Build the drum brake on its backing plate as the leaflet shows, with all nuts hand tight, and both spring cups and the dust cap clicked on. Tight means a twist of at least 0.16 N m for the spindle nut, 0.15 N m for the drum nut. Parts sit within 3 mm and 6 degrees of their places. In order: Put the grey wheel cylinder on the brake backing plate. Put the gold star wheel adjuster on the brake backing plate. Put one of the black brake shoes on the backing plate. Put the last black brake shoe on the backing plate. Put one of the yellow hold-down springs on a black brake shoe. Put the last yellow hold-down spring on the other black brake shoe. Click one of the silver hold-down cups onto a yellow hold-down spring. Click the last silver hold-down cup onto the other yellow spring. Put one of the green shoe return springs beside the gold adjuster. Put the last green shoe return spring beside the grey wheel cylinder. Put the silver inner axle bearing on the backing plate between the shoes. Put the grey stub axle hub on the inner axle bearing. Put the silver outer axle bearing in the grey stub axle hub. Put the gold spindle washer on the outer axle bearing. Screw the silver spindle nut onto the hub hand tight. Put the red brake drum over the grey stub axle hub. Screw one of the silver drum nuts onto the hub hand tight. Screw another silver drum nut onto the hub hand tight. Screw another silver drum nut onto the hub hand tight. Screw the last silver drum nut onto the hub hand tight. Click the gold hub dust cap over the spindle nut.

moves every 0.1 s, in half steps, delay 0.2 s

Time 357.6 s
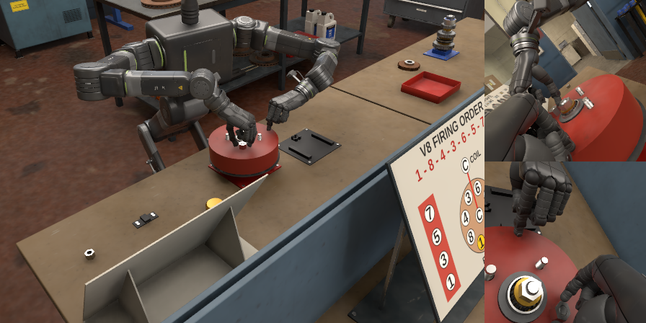C535 R501669520500600500599500488014t515527624i515568625m507543574r490540566l479539560e399619525 L524672546461588473572547550000t521456581i517450625m506456574r490460566l478461560e581649643

R469500481i500497500
R463498496i500495499
R467498517i501494499 Li499496500
R475498531i501492499
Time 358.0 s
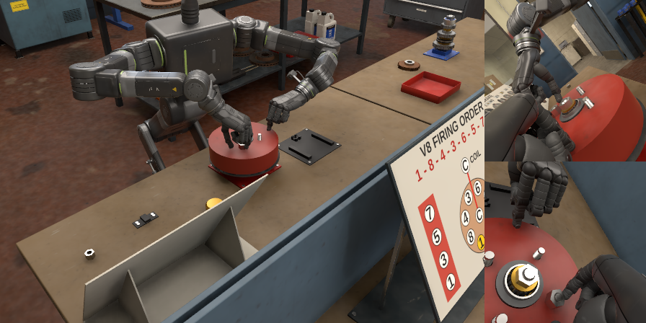C535 R497669517500600500599500488016t515527624i515572626m507543574r490540566l479539560e395619526 L524672546461588472572548550000t521456581i517449625m506456574r490460566l478461560e581649643

R482490529i501493499 Li499496501
R493484523i501495499 Li499495501
R514478503i500501500
R536480495i500503500e539480494
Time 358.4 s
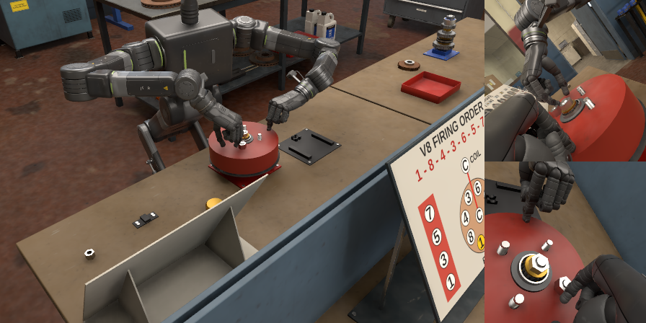C535 R491669521500600500599500488012t515527624i515564625m507543574r490540566l479539560e389620527 L523672546461588473572547550000t521456581i517451625m506456574r490460566l478461560e581649643

R551488492i500503501
R550498494 Li499495501
R531502497
hold
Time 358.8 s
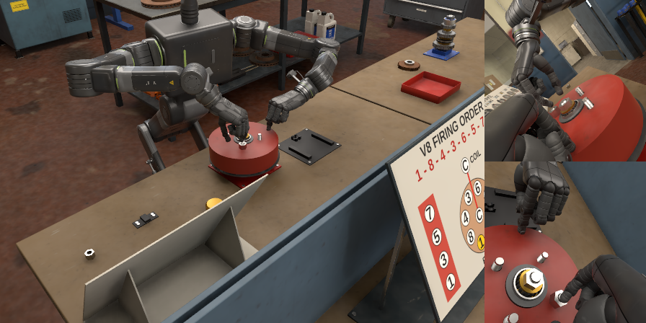C535 R497665521500600500599500488013t515527624i515566625m507543574r490540566l479539560e395617527 L523672546461588473572547550000t521456581i517450625m506456574r490460566l478461560e581649643

hold
hold
hold
R497502501500512500500
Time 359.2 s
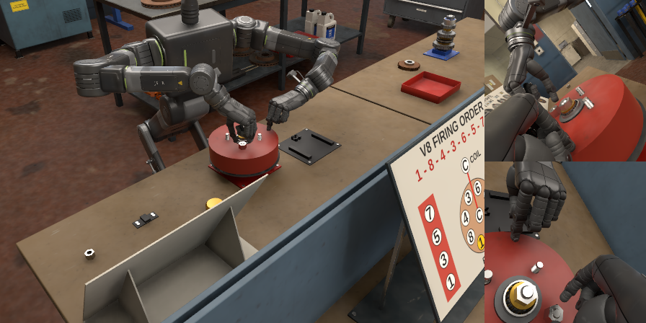C535 R501666520500600500599500488014t515527624i515567626m507543574r490540566l479539560e399617526 L523672546461588473572547550000t521456581i517450625m506456574r490460566l478461560e581649643

R497504501500522500500
R497506501500530500500
R498506499498530499500
R498514499498524499500
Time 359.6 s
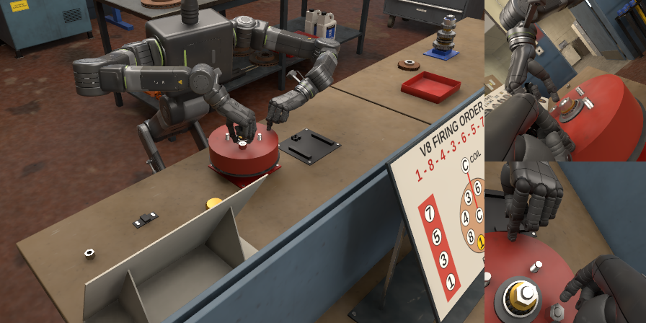C535 R501666520500600500598500481014t515527624i515567626m507543574r490540566l479539560e399616526 L523672546461588473572547550000t521456581i517450625m506456574r490460566l478461560e581649643

R497520501500516500500
R497516501
hold
hold
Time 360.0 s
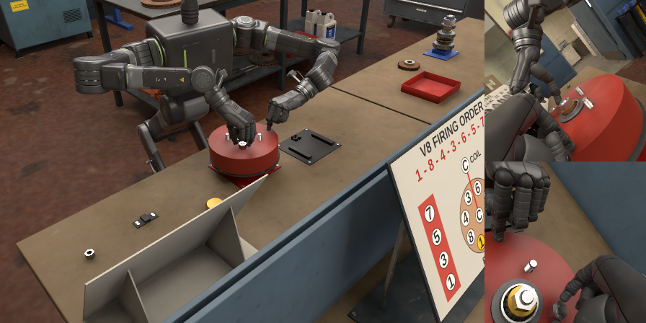C535 R501669520500600500594500465014t515527624i515567626m507543574r490540566l479539560e399615526 L523672546461588473572547550000t521456581i517450625m506456574r490460566l478461560e581649643

hold
Rt501503500i500497500
Rt501505500i500494500
Rt500505500i500494500
Rt500504500i500499499
Rt500501500i500496499
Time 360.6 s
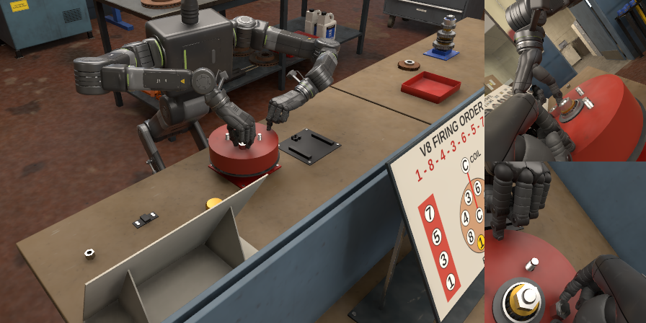C535 R501670520500600500593500464010t515529624i515565626m507543574r490540566l479539560e399615526 L523672546461588473572547550000t521456581i517450625m506456574r490460566l478461560e581649643

Rt501513496i502483495m500500499r500500499l500500499
Rt503526489i505471488m500500497r500500497l500500497
Rt504534484i507464482
Rm500500497r500500497l501500497
Ri507464482m500500497r500500497l501501498
R499498502500506500500t504533484m500500497l501501498
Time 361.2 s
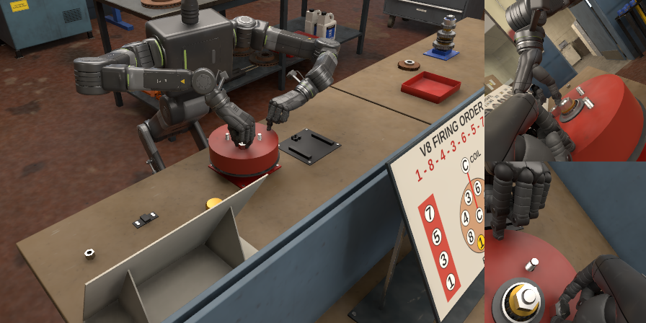C535 R501670520500600500593500464005t515533624i516562626m507543571r490540563l479539557e399615526 L524672546461588473572548550000t521456581i517450625m506456574r490460566l478461560e581649643

R499498502500534500500m500500497r500500497l500500498e512502498 Le499502497
R497498501500568500500
R497498501500590500500m500500497r500501497l500500498
R500498500498598499500
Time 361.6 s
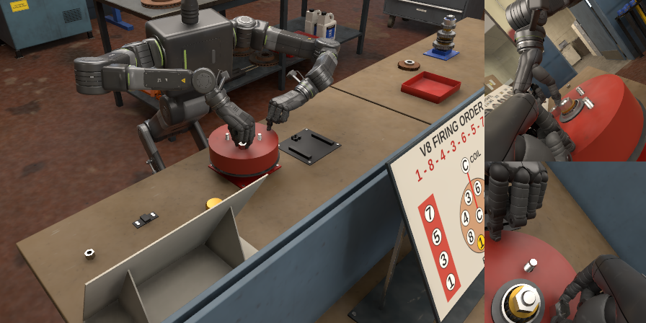C535 R501670520500600500590500457005t515533624i515562626m507543568r490540560l479540555e400615526 L524672546461588473572547550000t521456581i517450625m506456574r490460566l478461560e581649643

R500498500498584499500m500500497r500501498l500501498
R498498499498562499500
R496498499500546500500
R496498500500542500500t510534484i506467482m500501499r499501499l500501499e540484507
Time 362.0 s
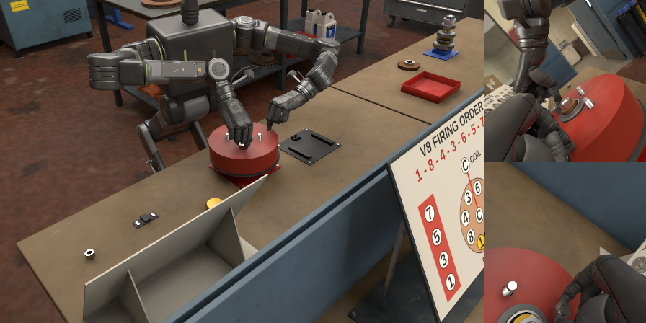C535 R501670520501600500549499413005t512532624i516561626m507544565r490541558l479540552e411612526 L524672546461588472572548550000t521456581i517449625m506456574r490460566l478461560e581649643

R496498500502540501500 Li499497500
R496498500501540503500t514535484i506467483r500502499
R496496500499532502500
R496496500500522500500e521490506
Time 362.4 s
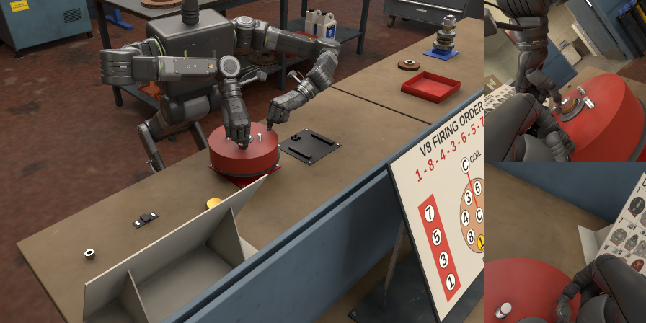C535 R501670520501600499521499402005t508532623i517560625m507544563r490542556l478541551e418610527 L524672546461588472572548550000t521456581i517449625m506456574r490460566l478461560e581649643

R496498500500516500500t516535483i505468483
R496496500500514500500t517535483 Li500498500
R496498500500514500500
R496496500500514500500t519535483e513492505
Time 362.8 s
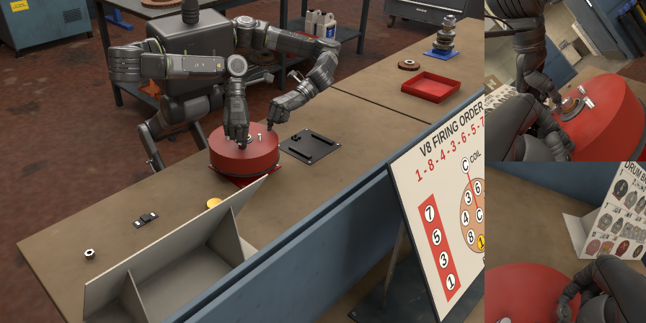C535 R501670520500600499504499400005t507532623i517559625m507545563r490543556l478542551e423608528 L524672546461588472572548550000t521456581i517449625m506456574r490460566l478461560e581648643

R496496500502514501500
R496496500502514501500t520536483
R497498501500496500500 L497498501500500500500
R497498501498492499500t521536482
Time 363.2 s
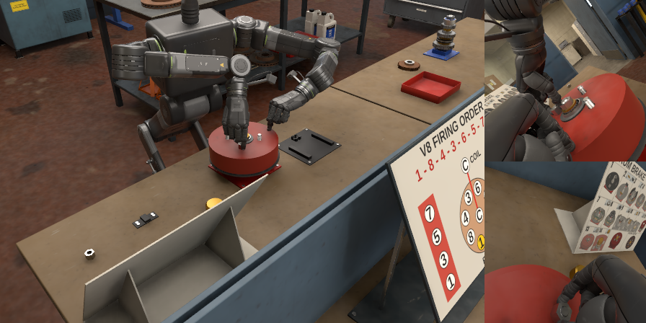C535 R501670520500600499495499400005t507532623i518560625m507545563r490543556l478542551e426607529 L524672546461588472572548550000t521456581i517449625m506456574r490460566l478461560e581648643

hold
hold
Rt522537482i505469484
Rt514525491i502478490
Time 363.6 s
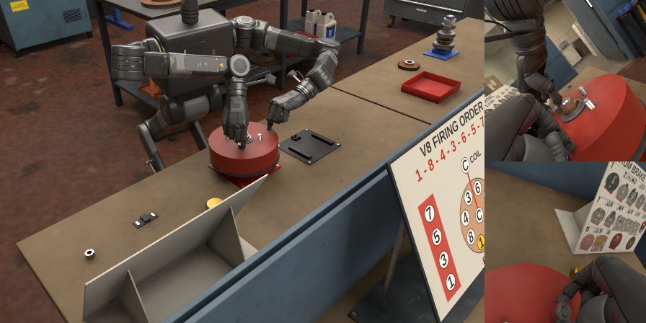C535 R501670520500600499497499400005t508532623i518560625m507545563r490543556l478542551e425607529 L524672545461588472572548550000t521456581i517450625m506456574r490460566l478461560e581649643

Rt504506499i500495499
Rt500499500i501501500
Rt501499500
Rt501499500i500502500
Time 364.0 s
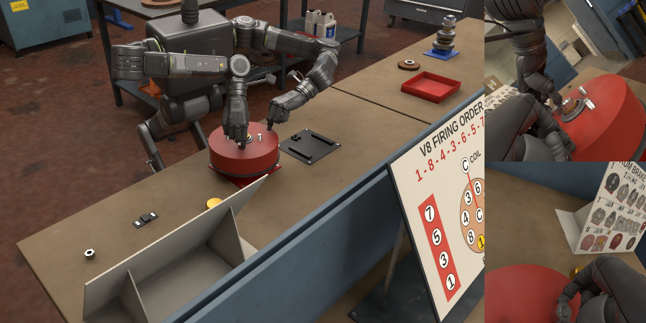C535 R501670520501600499497499400007t507531624i517560626m507545563r490543556l478542551e425607529 L524672545461588472572548550000t521456581i517450625m506456574r490460566l478461560e581649643

Rt502498500i500502500 Li499496501
Rt503494500i499506500m500499503r500499502l500499501
Rt506494501i498506500m500499506r500497503l501497503
Rt509494501i498503500m499498507r500498506l501498505 Li499497500
Rt510495502m499500506r500499504
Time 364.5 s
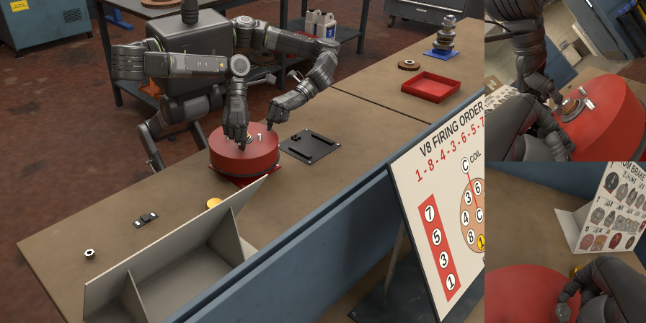C535 R501670520500600499496499400010t507529623i518563626m507544563r490543556l478542551e425607529 L524672546461588472572548550000t521456581i517450625m506456574r490460566l478461560e581649643

R501496503t510495502m500501505l500500502
R501490503t510495502m500500502r500500502l500500502
R503480503t510495502i499499500m500500502
R499472502t500501500r500500502l500500502
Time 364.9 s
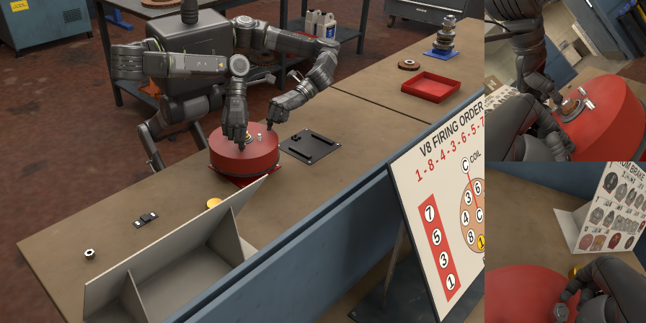C535 R500670520500600499496499400013t512528624i516568626m506543572r490541562l479539556e425607529 L524672545461588472572548550000t521456581i517451625m506456574r490460566l478461560e581649643

R497470501t496503500r500500502l500500502 L497500501
Rt495503499m500501501r500500502
R499492502r500500502l501500502
R499498502 Li499496501
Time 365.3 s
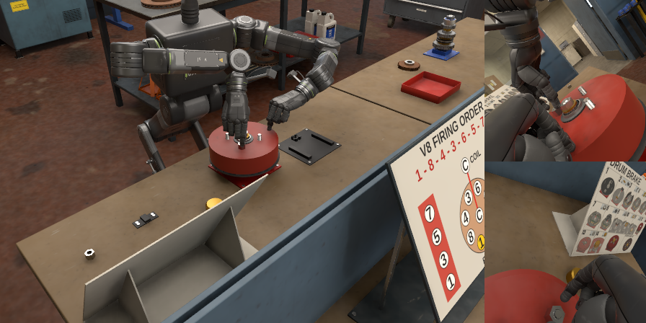C535 R501665520500600499496499400016t518525625i515567626m506543573r490540564l478539558e425606530 L524672546461588472572548550000t521456581i517450625m506456574r490460566l478461560e581649643

hold
R497498501i500501500
R484492491t499496500i500504500 L500482504501498498500i499497500
R468486477500498500500 L501460507503496499500
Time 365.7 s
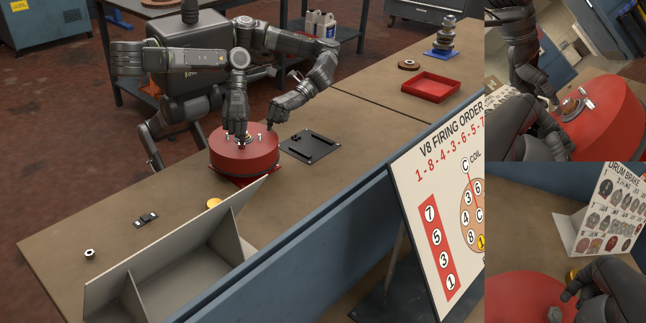C535 R501665520500600499496499400014t515526624i515567626m506544574r490540566l479539560e425605530 L524672545461588472572548550000t521456581i517449625m506456574r490460566l478461560e581649643

R444482456500496500500t500497500 L510444517509486499500i500499500
R424486442500494500500e410504492 L519446529515476500500i500500501
R409492431500494500500e398508496 L528458539519468501500i500499500
R406494428500494500500e394512501 L531470540519464501500i500501500
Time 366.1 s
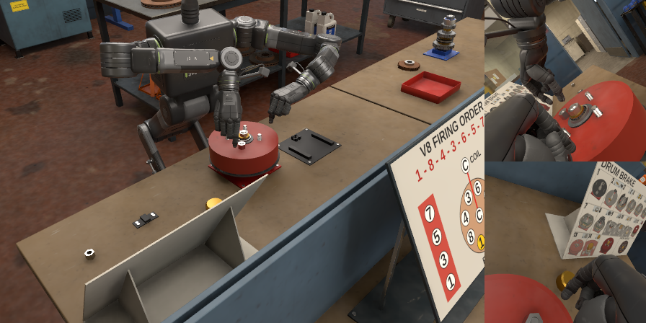C535 R494662514500600499498499400020t515523624i515571626m506544574r490540566l479539560e418605529 L526665548463589473569545556000t521456581i517451625m506456574r490460566l478461560e582645644

R408496429502494501500 L533478541520464499500i500502499
R409494427500492500500 L531480540520464499500i500501500
R407496426500492500500 L533482541520464499500i500501500
R406494428500494500500 L531482540518464499500
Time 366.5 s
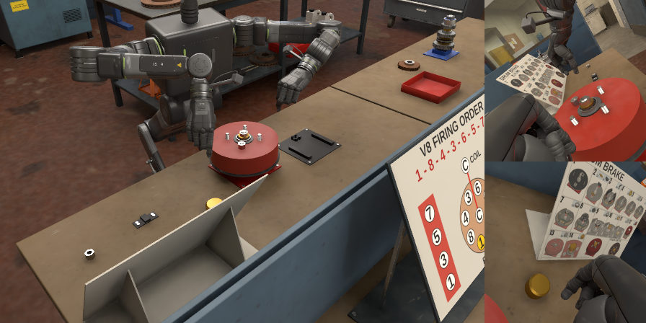C535 R476661500500600500502500400020t515523624i515571626m506544574r490540566l479539560e398608529 L532659556469592477553537577000t521456581i517452624m506456574r490460566l478461560e585635656

R406496428500494500500e425522522 L533482541517464496500e499462545
R408500429500494500500e433522523 L531482540517464496500
R407506426500494500500e437524524 L533480541517462496500
R409510427500494500500 L533480541517462496500
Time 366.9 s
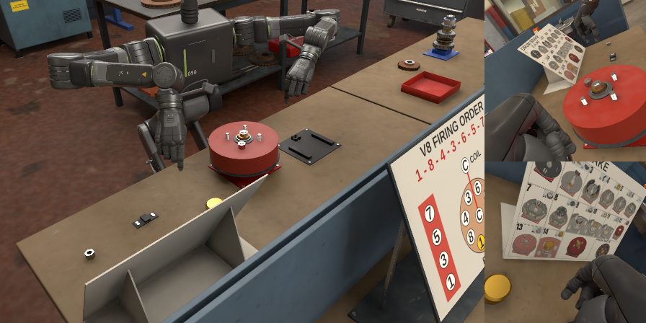C535 R457661485500600500508500400020t515523624i515571626m506544574r490540566l479539560e380613532 L539656564476595481532526591000t521456581i517452624m506456574r490460566l478461560e585628666

R408518429500494500500 L532482543517462496500
R410520429498494499500 L533480541515462495500
R410522429498494499500 L533482541513462494500
R412522430497494501500e478516513 L531482540513462494500
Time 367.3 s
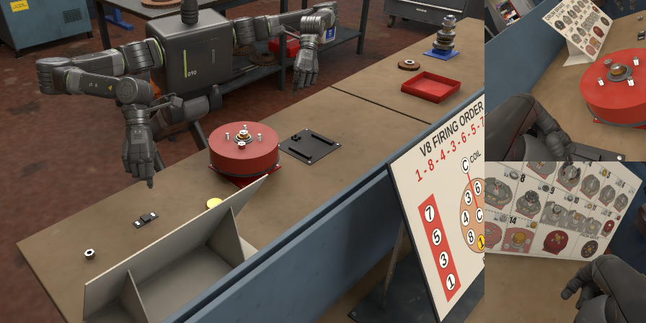C535 R439664470500600501512501401020t515523624i515571626m506544574r490540566l479539560e369619536 L546653572482598487507515599000t521456581i517452624m506456574r490460566l478461560e585623674

R412524430499492502500e486512507 L532482543513462494500
R411524432500492500500e492512503 L530482542511462494500
R411528432500494500500e499514497 L532484543512462492500
R415530432498494499500 L533482541512462492500
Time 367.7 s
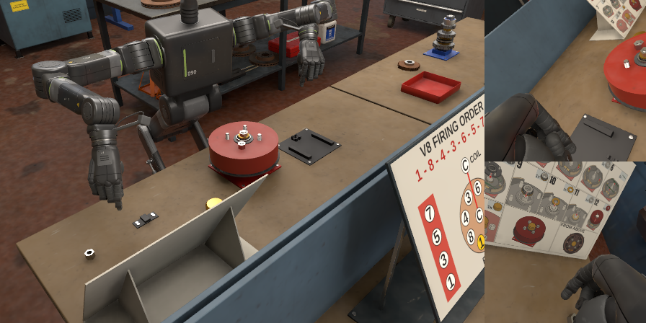C535 R421669455500600501517501401020t515523624i515571626m506544574r490540566l479539560e365623538 L553650580489599491481507598000t521456581i517452624m506456574r490460566l478461560e584620679

R428548443 L534482539510462491500
R444570456497496501500 L532482539509462493500
R468576477 L525486534507468492500
R487564490 L519488527505478493500
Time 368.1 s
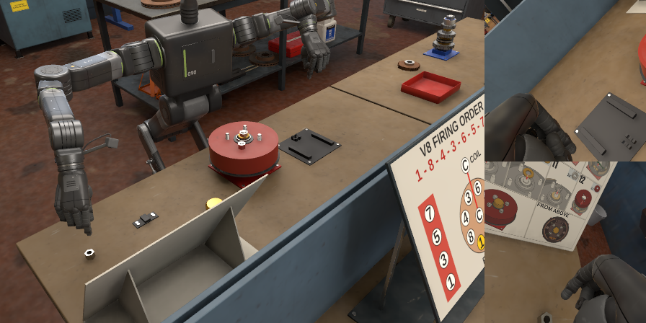C535 R405678442500600501520501402020t515523624i515571626m506544574r490540566l479539560e366626537 L560647588496600496456502590000t521456581i517452624m506456574r490460566l478461560e583619682

R498538499 L512492518504486495500
R501514503
hold
R500498504500500500500
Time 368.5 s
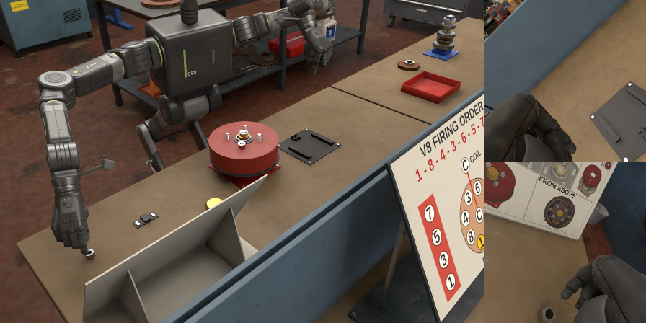C535 R402689440500600500521500402020t515523624i515571626m506544574r490540566l479539560e368630535 L563645593500600499443501582000t521456581i517452624m506456574r490460566l478461560e582617683

R501496503
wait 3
R503496503
L500498504
hold
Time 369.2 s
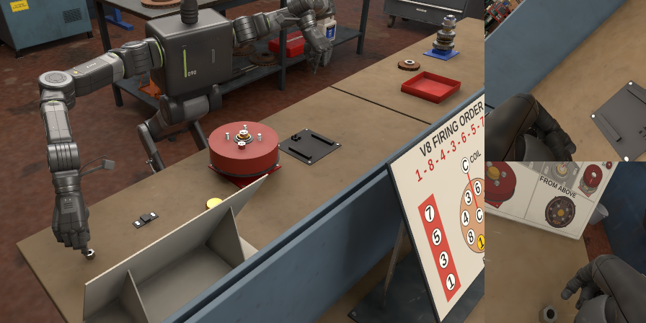C535 R402689440500600500521500402020t515523624i515571626m506544574r490540566l479539560e368631535 L563645593500600499443501582000t521456581i517452624m506456574r490460566l478461560e582617683

hold
hold
R499512502
R499528502
R499538502
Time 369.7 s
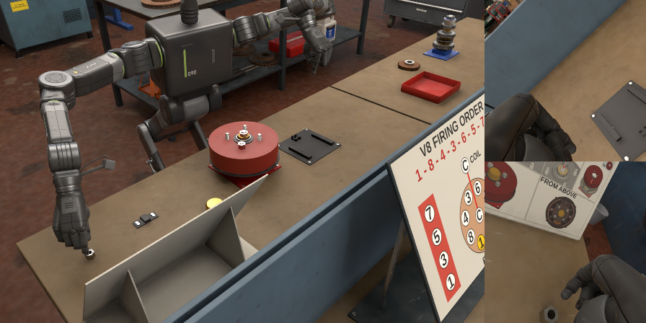C535 R403689440500600500521500402020t515523624i515571626m506544574r490540566l479539560e368630535 L563645593500600499443501582000t521456581i517452624m506456574r490460566l478461560e582617683

R501534503e505504498
R501520503
hold
hold
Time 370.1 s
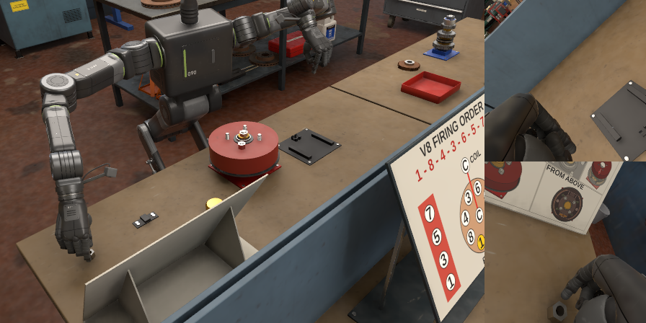C535 R402695440500600500521500402020t515523624i515571626m506544574r490540566l479539560e368632535 L563645593500600499443501582000t521456581i517452624m506456574r490460566l478461560e582617683

hold
Rt500506500i500494500
hold
Rt500505500i500493500
Rt500504500i501493500
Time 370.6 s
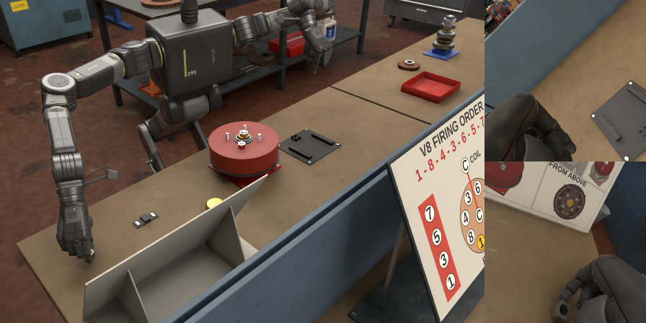C535 R403697440500600500521500402016t515525624i515568626m506544574r490540566l479539560e369632535 L563645593500600499443501582000t521456581i517452624m506456574r490460566l478461560e582617683

Rt500504500i501493500
Rt500504500
Rt500503499i500495498l500500499
Rt500508498i501491497m500500497r500500498l500500498
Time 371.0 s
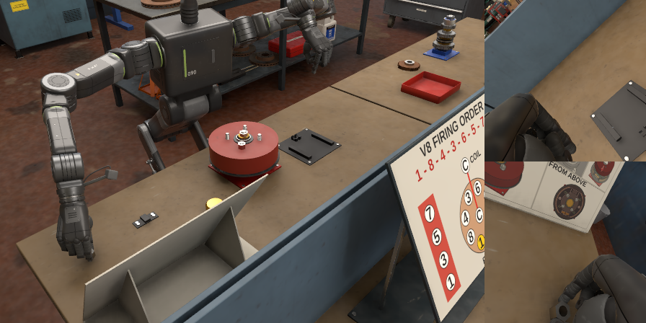C535 R403697440500600500521500402009t515529625i516562626m506544574r490540566l479539560e369632535 L563645593500600499443501582000t521456581i517452624m506456574r490460566l478461560e582617683

Rt501512496i502487495r500500497l500500497
Ri502489496m500500497
Rt501513496i502488496m500500497r500500497l501500497
Rm500500497r500500497
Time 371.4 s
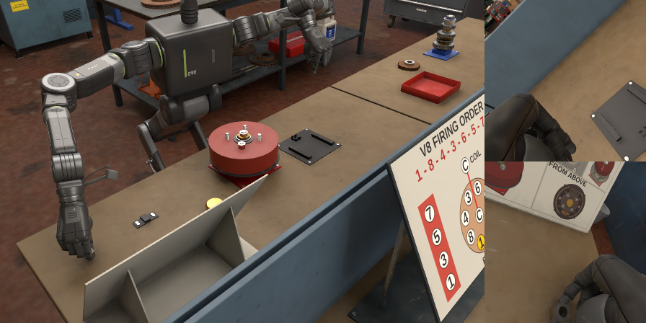C535 R402697440500600500521500402008t515529624i516560625m506544572r491540564l479539558e369632535 L563645593500600499443501582000t521456581i517452624m506456574r490460566l478461560e582617683

R499490502t501512497m500500497l501501498 L498500499499504502500
R499478502m500500497r499500497l500500498 L493504491499512504500
R501460503 L488506482497522507500
R501442503m500500497r500501497l500500498 L481508473494530509500
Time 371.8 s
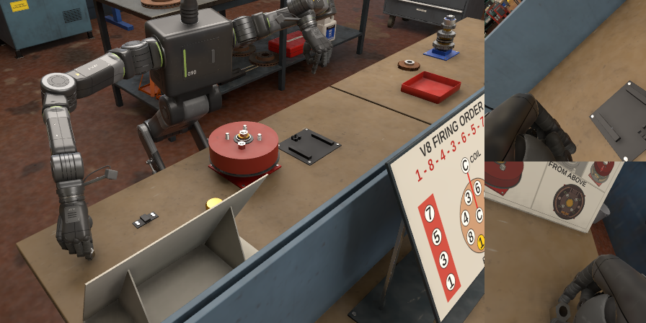C535 R402697440500600500521500402008t515530624i516561625m507544569r491540561l480539555e369632535 L563645592500600499444501583000t521456581i517452624m506456574r490460566l478461560e582617683

R505422509500496500500 L478512468494536510500
R513402516500492500500m500500497r500501498l500501498 L477514467493538512500e502506494
R530404533500482500500 L477512467491538512500
R549422554500472500500 L477512467489538511500
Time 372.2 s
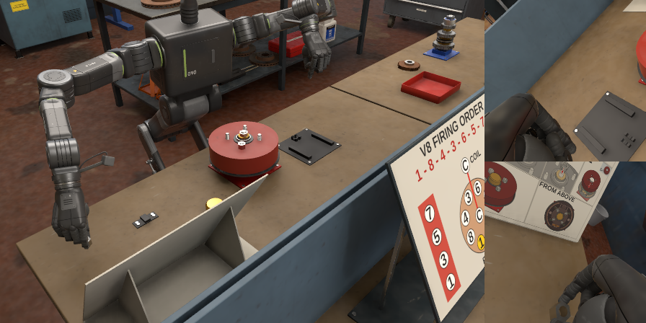C535 R403685441500600500523500403008t515530624i516561625m507544565r490541558l479540553e367629536 L559647586493600497464500593000t521456581i517452624m506456574r490460566l478461560e583619682

R563446568500464500500m500501499r499501499l500501499 L475514464489538511500
R568464572500460500500 L477512465489536511500
R571472576500458500500e481494514 L475512464489538511500
R571474576503458499500 L475512464487538510500
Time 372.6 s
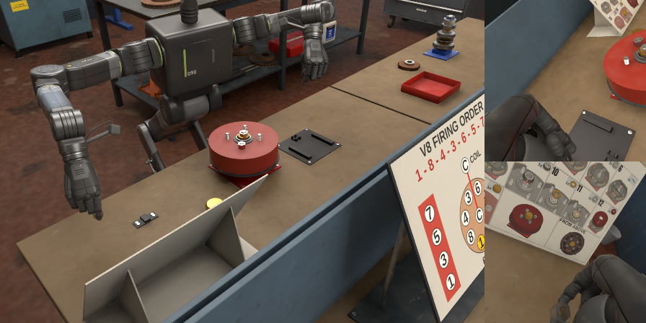C535 R413671451500600499541500409008t515530624i516561625m507545563r490542556l478541551e362626539 L553650579484599494489504599000t521456581i517452624m506456574r490460566l478461560e584620679

R571474576503460499500 L477512465486536509500
R571476576500460500500 L477514465486536509500
R571474576500460500500 L477514465486536509500
R570474573500460500500 L475512464486536509500
